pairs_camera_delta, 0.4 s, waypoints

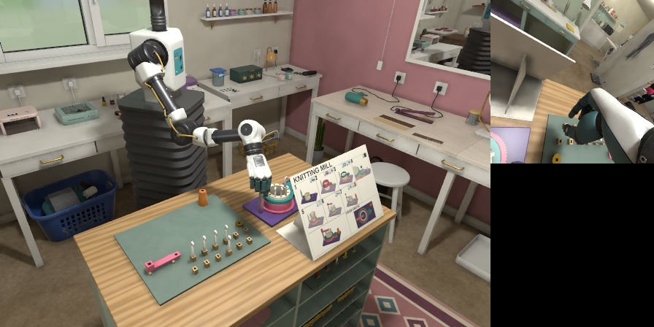R 63 103 1198, 0 88 47, 30 45 -84, 5, tips 15 32 125, 15 62 126, 6 44 74, -10 40 66, -21 39 60. Base. Camera 1672, 2 -86 -51

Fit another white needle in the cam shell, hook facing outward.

position x=-28 y=+20 z=-23 rotation rx=-1.8 ry=-24.4 rz=-8.4 grip=-1 thumb thumb_x=+0 thumb_y=+0 thumb_z=+0 index index_x=+0 index_y=+0 index_z=-1 middle middle_x=+0 middle_y=+0 middle_z=+0 ring ring_x=+0 ring_y=+0 ring_z=+0 little little_x=-1 little_y=+0 little_z=-1 | base forward=+0 left=+0 turn_left=+0.0
